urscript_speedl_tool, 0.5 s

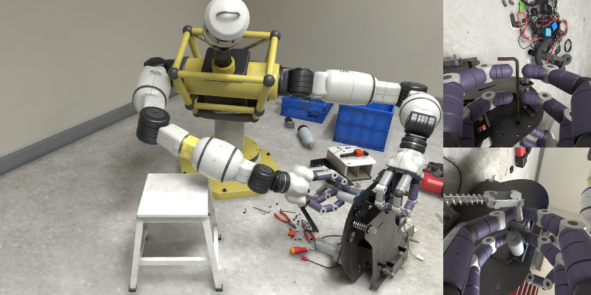R 474 874 1226, 94 29 20, 23 -93 30, 12, tips 30 -15 234, 29 23 235, -29 28 234, -29 -32 234. L 611 845 1050, -31 81 -50, -64 -57 -51, 15, tips 29 20 211, 29 -21 210, -29 -20 210, -29 20 211. Camera 1221, 1 49 87, 100 -2 0

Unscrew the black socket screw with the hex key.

speedl(in_tool([0.000, 0.000, 0.001, 0.00, 0.00, 0.00]), a=5) # right
rq_move(255) # right
set_thumb([0.000, 0.000, 0.000]) # right
set_index([0.000, 0.000, 0.000]) # right
set_middle([0.000, 0.000, 0.000]) # right
set_ring([0.000, 0.000, 0.000]) # right
speedl(in_tool([-0.001, 0.012, -0.005, -1.06, 0.00, 0.00]), a=5) # left
rq_move(236) # left
set_thumb([0.000, 0.000, 0.000]) # left
set_index([0.000, 0.000, 0.000]) # left
set_middle([0.000, 0.000, 0.000]) # left
set_ring([0.000, 0.000, 0.000]) # left
